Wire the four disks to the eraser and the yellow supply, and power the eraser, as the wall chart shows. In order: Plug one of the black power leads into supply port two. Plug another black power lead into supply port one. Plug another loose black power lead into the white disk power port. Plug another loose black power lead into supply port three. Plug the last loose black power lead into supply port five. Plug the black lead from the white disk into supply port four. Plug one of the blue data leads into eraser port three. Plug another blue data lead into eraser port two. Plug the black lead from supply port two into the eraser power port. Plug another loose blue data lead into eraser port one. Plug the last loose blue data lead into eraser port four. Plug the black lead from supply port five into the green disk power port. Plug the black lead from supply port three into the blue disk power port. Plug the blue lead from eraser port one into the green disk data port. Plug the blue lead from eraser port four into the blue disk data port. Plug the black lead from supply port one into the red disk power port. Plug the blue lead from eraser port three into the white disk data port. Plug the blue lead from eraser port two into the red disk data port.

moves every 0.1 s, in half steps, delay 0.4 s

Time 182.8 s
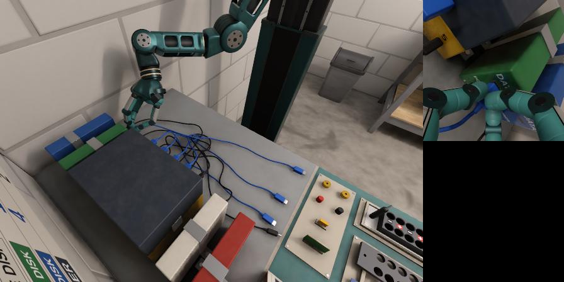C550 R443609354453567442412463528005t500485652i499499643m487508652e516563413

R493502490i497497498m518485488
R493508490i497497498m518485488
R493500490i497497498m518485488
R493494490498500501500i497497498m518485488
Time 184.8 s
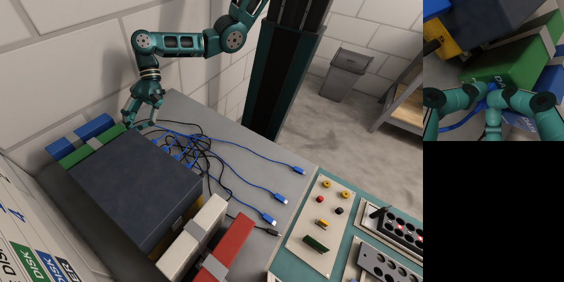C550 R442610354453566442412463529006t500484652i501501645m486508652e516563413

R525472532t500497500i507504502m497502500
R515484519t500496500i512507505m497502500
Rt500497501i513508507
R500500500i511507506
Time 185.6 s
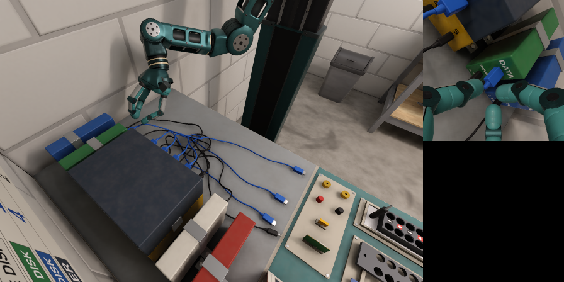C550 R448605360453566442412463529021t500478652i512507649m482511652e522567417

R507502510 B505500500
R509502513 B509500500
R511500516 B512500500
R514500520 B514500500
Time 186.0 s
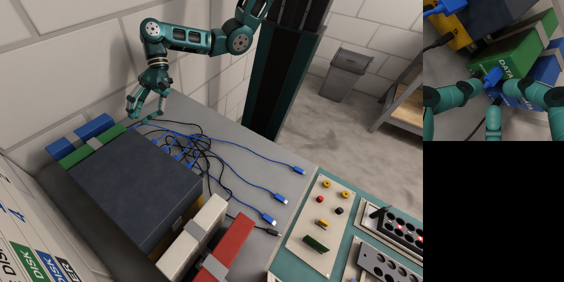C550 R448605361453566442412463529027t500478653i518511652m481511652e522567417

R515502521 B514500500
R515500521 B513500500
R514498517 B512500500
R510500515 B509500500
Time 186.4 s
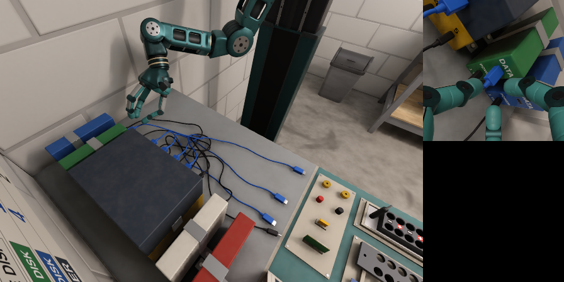C550 R448605361453566441412463529028t500478653i519511652m481511652e523568416

R506500508 B505500500
hold
hold
R518494502498498501500t500501500m501500500
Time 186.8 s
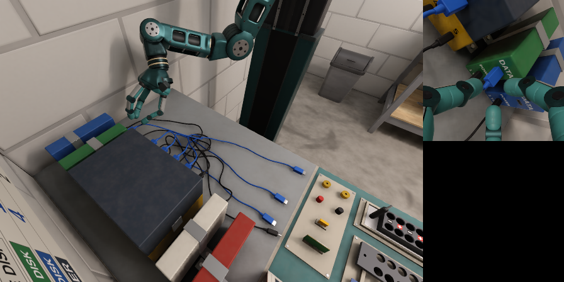C550 R447605360453566441412463529028t500478653i519511652m481511652e523569413

R536490499498494501500
R567486497497490502500
R592482492497484502500
R615482486495480503500
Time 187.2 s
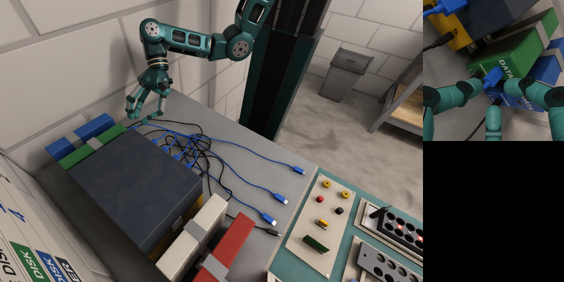C550 R448605361453566441412463529028t500478653i519511652m481511652e523569412

R624484479495474506500
R626492468493468507500
R620498455493464507500
R614502440493460507500
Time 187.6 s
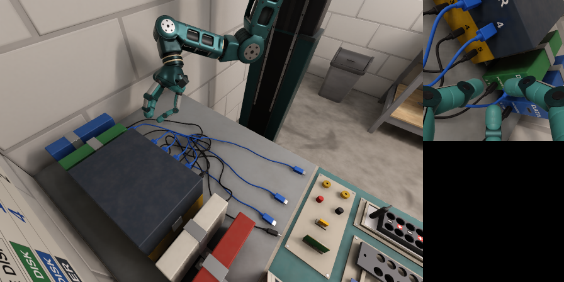C550 R463601359457564436410462522027t500479653i519511652m481511652e532572414

R607502430495456506500
R600500420497452507500
R596500414499450506500
R587506408502448506500
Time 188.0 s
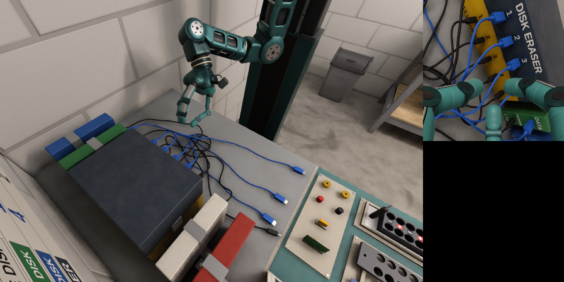C550 R489600352470559425409458503027t500479653i519511652m481511652e549574418

R578516406503446505500
R566536410506444501500
R555556415509442499500
R547570424510444498500
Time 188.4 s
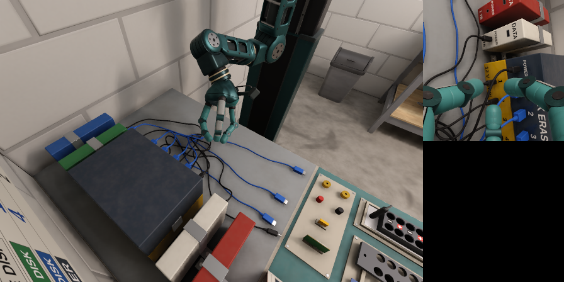C550 R510600335493557418415453474026t500479653i519511652m481511652e550574418

R542576431510446498500
R538570442512452496500
R534556452512460496500
R526536464509472499500
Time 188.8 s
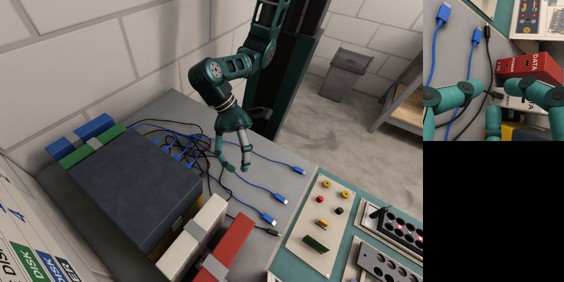C550 R525609317524561424433454442026t500479653i519511652m481511652e540572406

R518520480506482498500
R507508493
R503502500
hold
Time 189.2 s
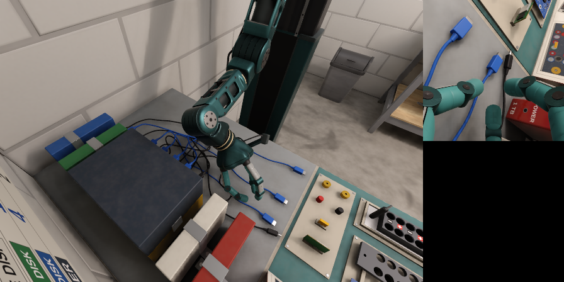C550 R533622306548565441454460420026t500479653i519511652m481511652e530565385

hold
R508504490
R517510479500498500500
R525514470
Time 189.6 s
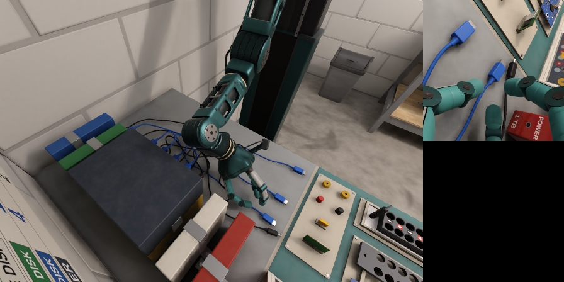C550 R535624305551565444458462417026t500479653i519511652m481511652e528561378

R527518469
R528518471
R524516476
R517514486
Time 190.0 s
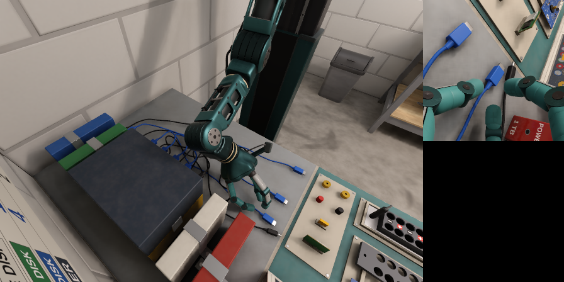C550 R537625302552565445459462417026t500479653i519511652m481511652e528560376

R508510494
R502506499
R500504500
hold
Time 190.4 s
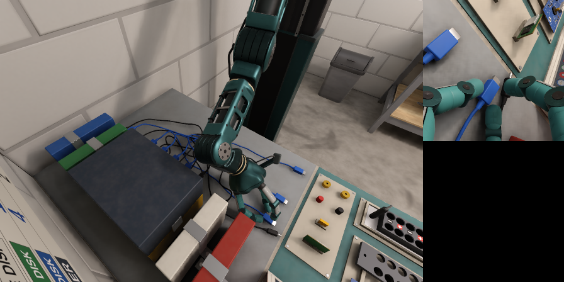C550 R542629296552565445459462417026t500479653i519511652m481511652e528555368

Rt500502500i498499500m502499500
Rt500504500i496498500m503498500
Rm504498500
Rt500504500i496498500m504498500
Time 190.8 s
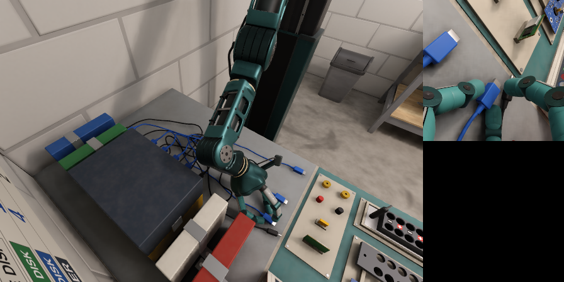C550 R543629296552565445459462417026t500480652i519511652m481511652e528553366

Rt500499500i496498500m499500500
Ri496498500
Rt500503499i497498498m504498498
Rt500508497i492495495m511494495
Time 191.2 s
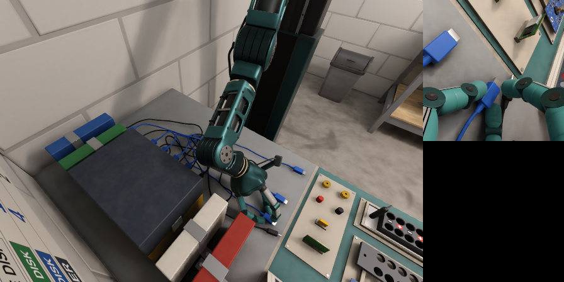C550 R543630296552566445459462417019t500483652i516509652m484509652e528553366

Rt500513494i487492491m517490491
Rt500511495i490494494m515491493
Rt500507497i499500500m509495496
Rt500505498i505503503m507496497
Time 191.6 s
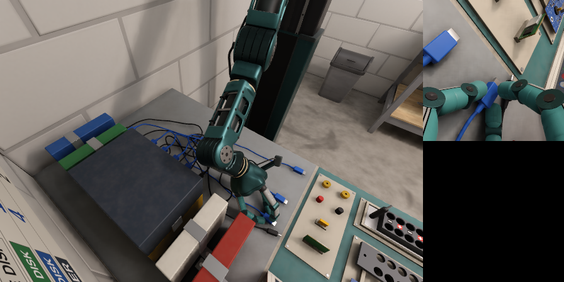C550 R543630296552566445459462417015t500484652i512507651m484509652e528553366

Ri506503504
hold
Ri501501501
R500498500
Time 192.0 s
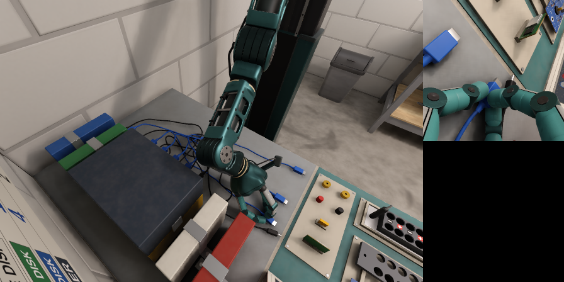C550 R543630296551566445459462417007t500485652i503502646m486508652e528553366

R500492500
R498482501498502501500
R494468509497508502500
R491456519495512503500
R485448530492514506500t500507497i499500499
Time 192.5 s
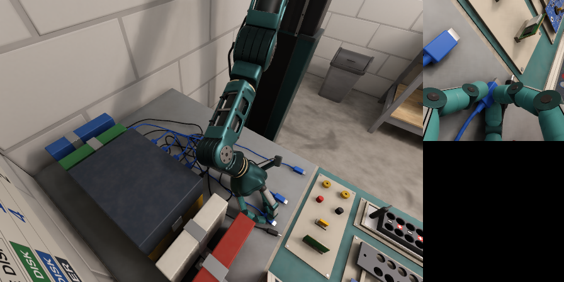C550 R543630296552566445459462417010t500484652i507504649m485508652e528553367

R475440544487520506500t500508496i497499498m509494495
R470436555486524508500t500510495i496497497m512493494
R459434567485530506500t500511495i495497497m513492493
R445434582483536507500t500512494i494497496m515491491
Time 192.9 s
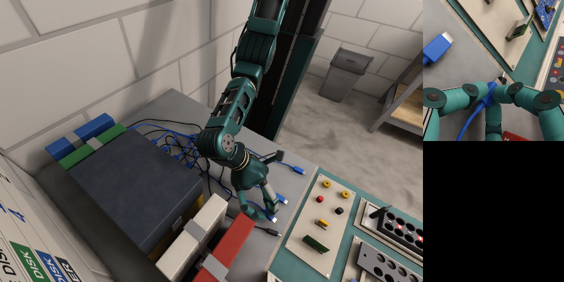C550 R542624297548565441456460420010t500484652i507504649m485508652e531560375

R433444596482538505500t500513494i495497497m516490491
R423458600482538505500m516490490
R416474600484540501500
R411486596486540500500m516490491
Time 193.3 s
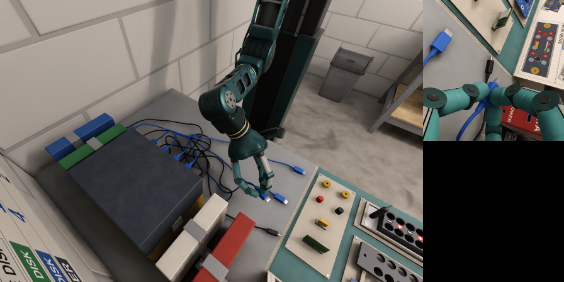C550 R535611307534562429446451432007t500485652i504502646m486508652e537570395

R404496594489540498500
R399500590491540497500
R394502586492540496500
R392502583494540495500
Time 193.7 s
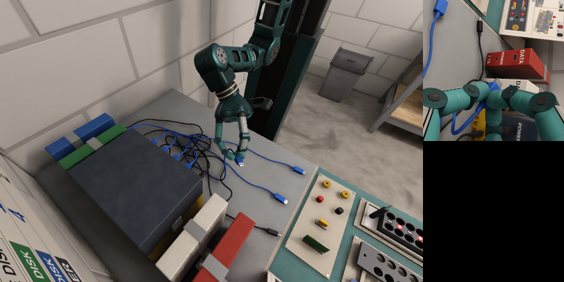C550 R520601327511553416433442455004t500485652i501500645m486508652e546574414

R387502576497540492500
R385500573500540490500
R382500568502540489500
R380500562505540489500
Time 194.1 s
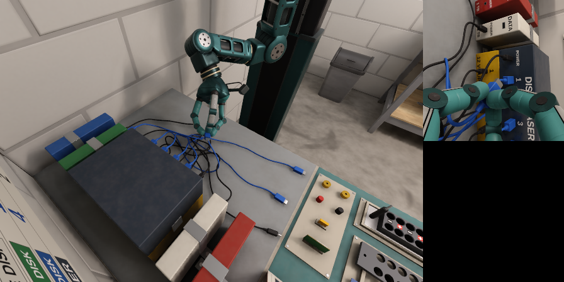C550 R499600346488547413422441479005t500485652i501500645m486508652e552574419

R379506558508540487500t500512494i499500499m515490491
R379512553511542488500m515490492
R384522540512540486500t500510495i501501501m513491493
R391530525515538487500t500511494i499500500m515490492
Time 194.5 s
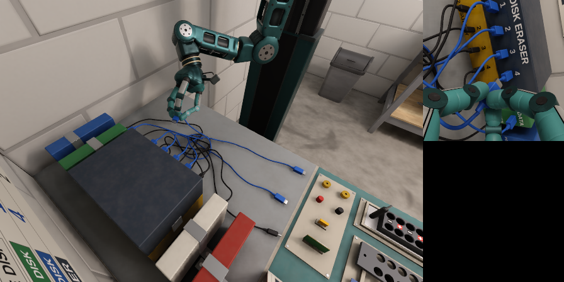C550 R475600361468547418416447502004t500485652i500500645m486508652e544574417

R409534505515532490500t500512493i499499499m516489490
R430530488511526492500m516489491
R459520483508516494500t500512494i498499499m516489491
R479510483m516489491
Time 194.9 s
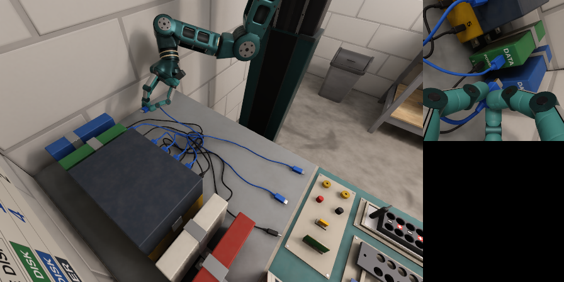C550 R450603372451556433414454523005t500485652i501500644m486508652e528571417

R491502491503502500500i499499499m515490491
R499500496t500508496i503502502m510492494
Rm510492494
R500500500m510492494
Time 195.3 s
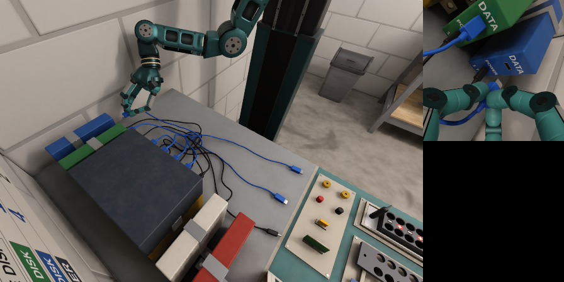C550 R435609371445565448417457535005t500485651i501500644m486508652e518568415

Rt500505498i505503503m506495497
Rm506495497
Rm506494497
Rm506494497
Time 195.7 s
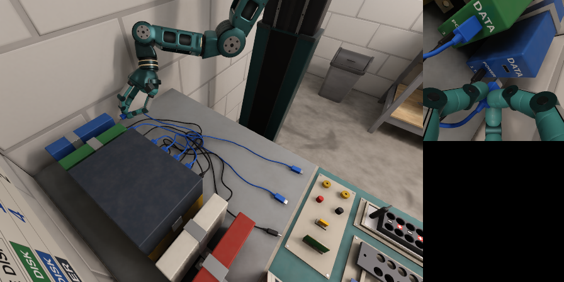C550 R434609370444565449417457536006t500485652i502501645m486508652e517567414

Rm506494497
Rm506494496
R497500495m506494496
R493502490498498501500m506494496
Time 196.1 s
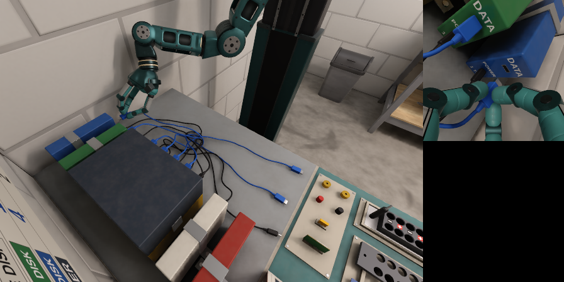C550 R434610370444565449417457535010t500485652i506504648m485509652e517567414

R490502485m506494497
R490500485498498501500m506494497
R492500486498498501500m506494497
R494500487m506494497
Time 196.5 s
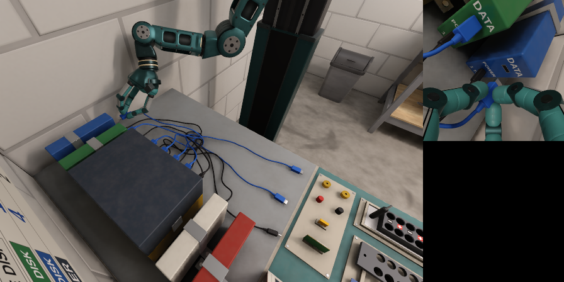C550 R434610370444565449417457535010t500485652i507504648m485509652e517567414

R493500490m506494497
R493498493m506494497
R494500495m506494496
R495500493m506494496
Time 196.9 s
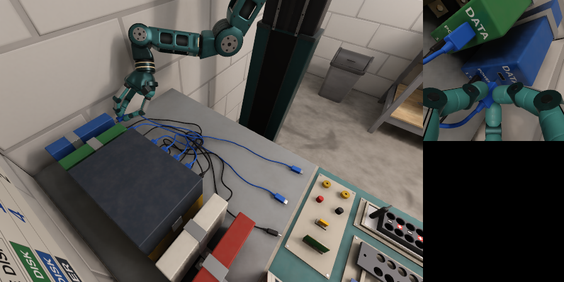C550 R432610367444564447417456535010t500485652i507504648m485509652e514566413

Rt500506497i499500500m508493496
Rt500508496i497499498m509492495
Rt500509496i496498498m511491494
Rt500510496i495497497m513490493
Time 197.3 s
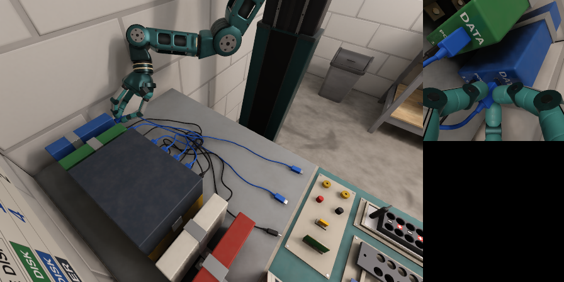C550 R430610365444564447417456535010t500485652i507504648m485509652e513565412

Rt500512494i494496496m516489491
R494498495501498502500t500516491i491495493m520486487
R493498493501496502500m520486487
R491502491498494501500t500517491i494496496m521486486
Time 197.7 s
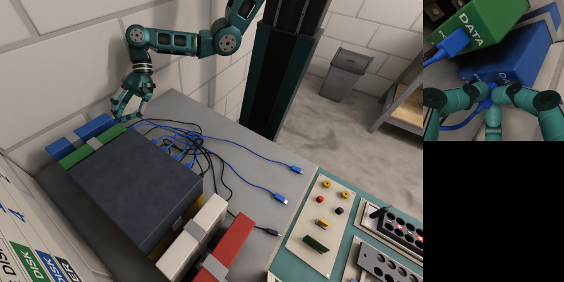C550 R430610365444564447417456535008t500485651i505503647m485509652e513565412

R490510490498492501500m521486487
R489504488m521486487
R488490486i495497497m521486487
R488494486m521486487
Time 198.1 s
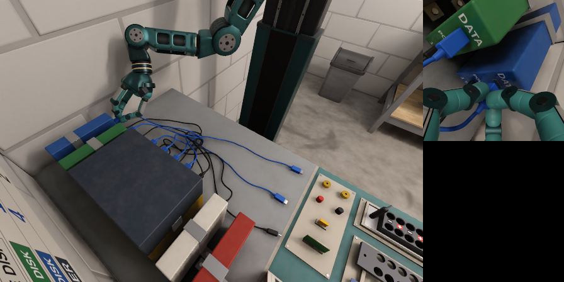C550 R430609365445564447417456534004t500486651i500500644m486508652e512565412

R489510488m521486487
R489508488m521486487
R489494488i495497498m521485487
R488496486m521485487
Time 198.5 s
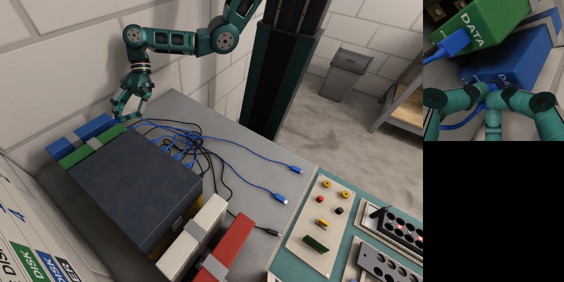C550 R430609365447564445416456531004t500486651i500500644m486508651e510564412

R489510488m521485487
R489508488m521485486
R488496486m521485487
R488496486m521485486
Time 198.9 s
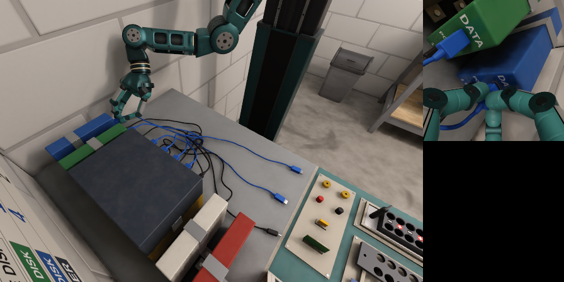C550 R430609364447564445416456531004t500486651i500500644m486508651e510564412

R488508486m521485486
R489508488m521485486
R489494488m520485487
R489498488m520485487
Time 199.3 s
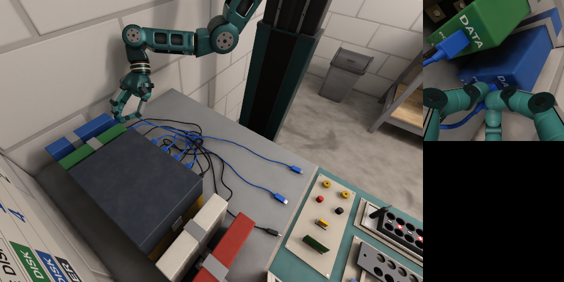C550 R430609364447564445416456531004t500486651i499500644m486508652e510564411

R489510488m520485487
Rm520484487
R490502490m520484487
R489500488m520484487
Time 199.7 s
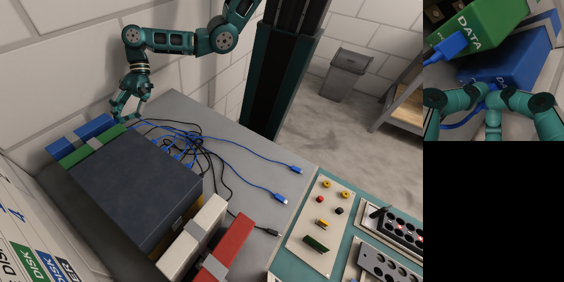C550 R429609364447564445416456531004t500486651i499500644m486508652e510564411

Rm520484486
Ri496498498m520484486
Rm520484486
Rm519484487
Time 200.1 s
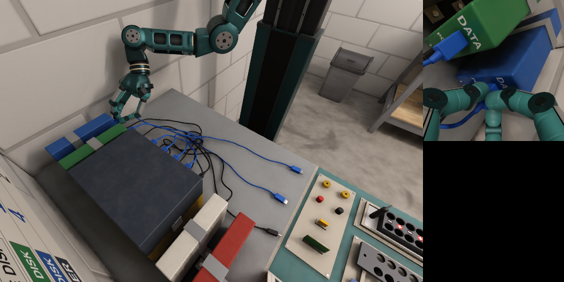C550 R429610364446564445416456531004t500486651i499500644m486508652e509563411

R495500493t499513494i501501501m514487491
R500500500t499510496i503502503m511490494
R503500505t500504498i501501501m505495497
R506500505t500500499i499500499m501500500
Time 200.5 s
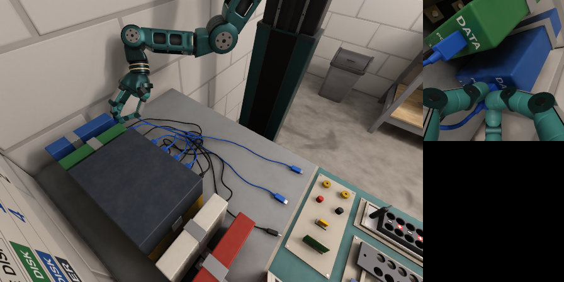C550 R429610364447564445416456531004t500486651i499500644m486508652e509563411

R511496512t500499499i499500498m499500499
R515492519t500499499i501500499m499501499
R521482527t500498500i502501500m499501499
R526472533t500497500i504502501m497502500
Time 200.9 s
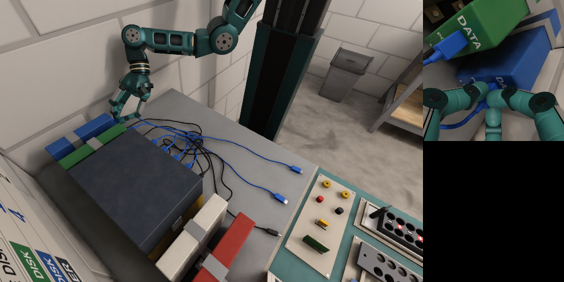C550 R429610364446564445416456531005t500485652i501501646m485508652e510564412

R532474524t500496501i511506505m498501501
R537484508t500496501i513508507m498501501
R558488492i513507506
R582486482500498500500i509505504
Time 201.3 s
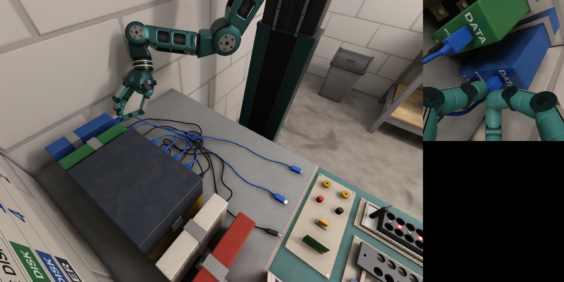C550 R432608367446564445416456531008t500483651i501501644m484509651e513566413

R605484476499496498500t500499500i506503502
R620484470499496498500
R625488462499494498500i502501501
R623492456499494498500
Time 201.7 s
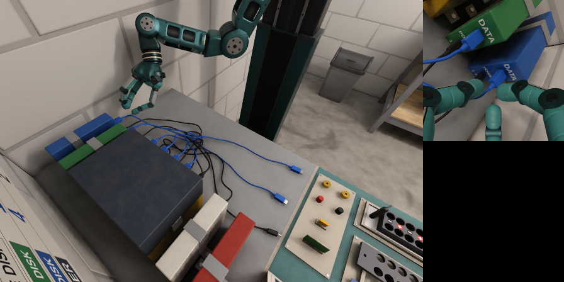C550 R440603370446564445416456531022t500479652i513507650m481511652e521569415

R618496449499492498500
R615498444499488498500
R612500437498486497500
R608500432499484496500
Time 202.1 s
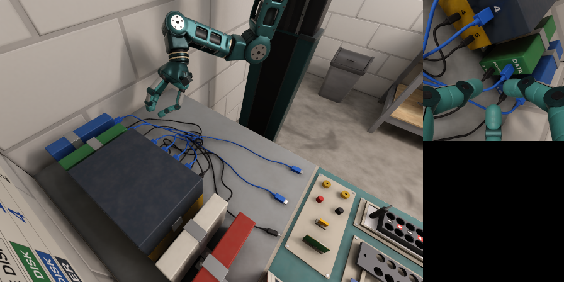C550 R464600364448564443415457529026t500478652i518511652m481511652e540573416

R604500425499482496500
R599500419498478494500
R595502412498476494500
R591504407497474492500
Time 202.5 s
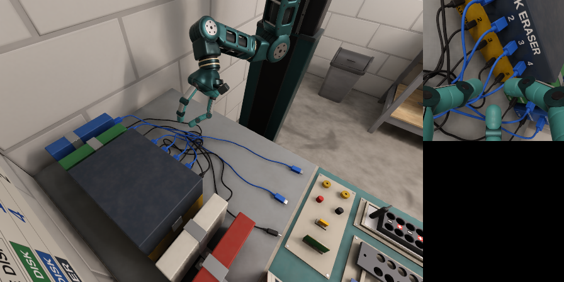C550 R488600352453565440412458523027t500478652i519511652m481511652e555573421

R585512402497470492500
R579520401497468492500
R572532401498464490500
R567544400498462490500
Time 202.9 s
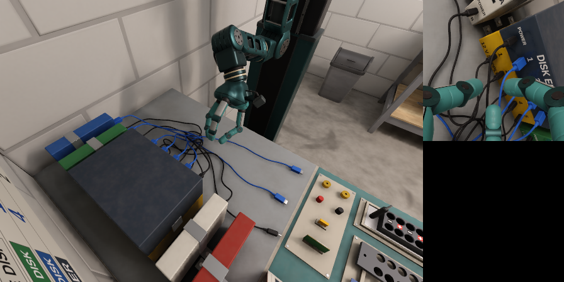C550 R509600336464566434409461511027t500478652i519511652m481511652e555573424

R556556402498458490500
R547564406498458490500
R529560416498460490500
R513552428498464490500
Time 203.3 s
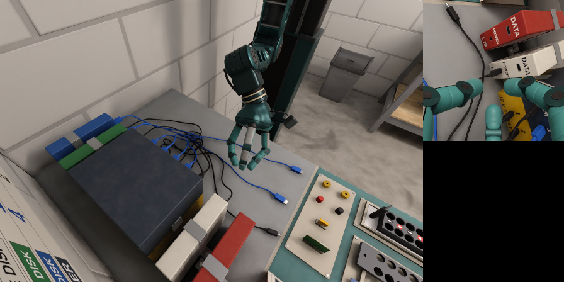C550 R527604316482566427406466492027t500478652i519511652m481511652e548574415

R498538448498474494500
R491522470499484496500
R491510487500492497500
hold
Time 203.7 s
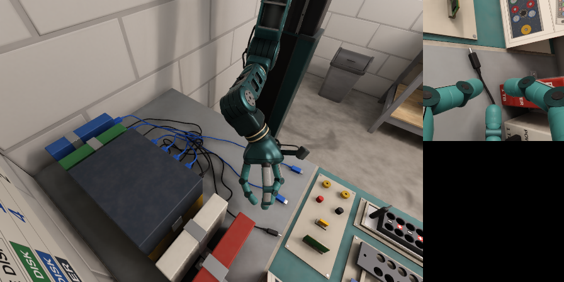C550 R538616298508566425410472466027t500478652i519511652m481511652e541571396

hold
R500508490
R499520481
R498526480
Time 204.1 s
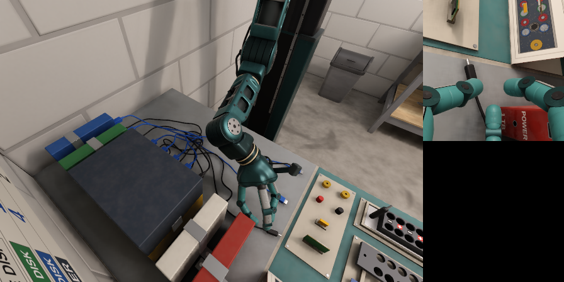C550 R537622290520564426415475454027t500478652i519511652m481511652e535565384

R499528484
R504520499
R514512517
R523510533
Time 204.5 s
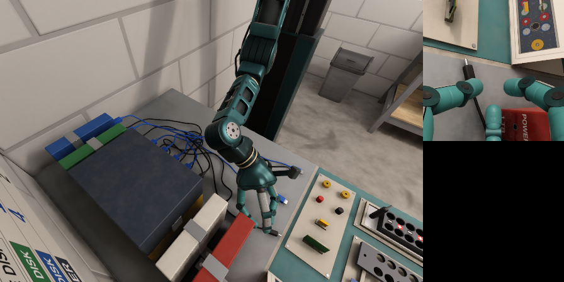C550 R537624288521565426415475454027t500478652i519511652m481511652e534564381

R529506541t500496502
R527498539
R522486531t500499501m499500500
R510476522
